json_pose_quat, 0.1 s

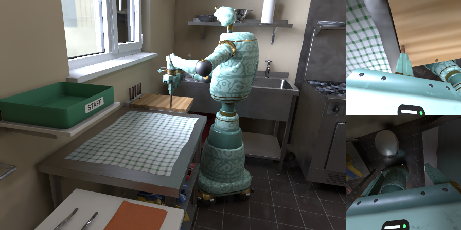R 465 -242 900, 0 0 -100, 0 -100 0, 110. L 371 347 997, 3 -2 -100, -42 -91 0, 0. Base. Camera -38 1885 1413, 23 -91 -34, -97 -26 3
{"right": {"position": [0.465, -0.242, 0.900], "rotation": [0.001, -1.000, 0.000, 0.000], "gripper": 0.110}, "left": {"position": [0.371, 0.347, 0.997], "rotation": [0.005, 0.977, -0.215, 0.016], "gripper": 0.000}, "base": [0.000, 0.000, 0.000]}

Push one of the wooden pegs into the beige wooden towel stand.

{"right": {"position": [0.466, -0.242, 0.900], "rotation": [0.000, -1.000, 0.000, 0.000]}, "left": {"position": [0.372, 0.347, 0.988], "rotation": [0.006, 0.977, -0.214, 0.015]}}
